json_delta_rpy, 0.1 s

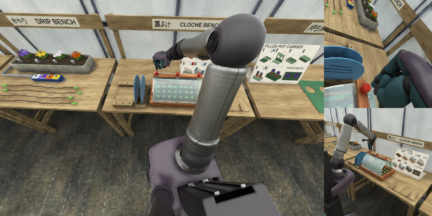R 595 43 275, 15 15 -98, 69 69 21, 0, tips 21 44 80, 18 45 124, 6 44 74, -10 40 67, -22 38 60. Base. Camera 8 139 787, 50 -11 -86, -21 -98 0

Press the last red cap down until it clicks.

{"arm": {"position": {"x": 0.3, "y": -0.5, "z": -5.3}}}
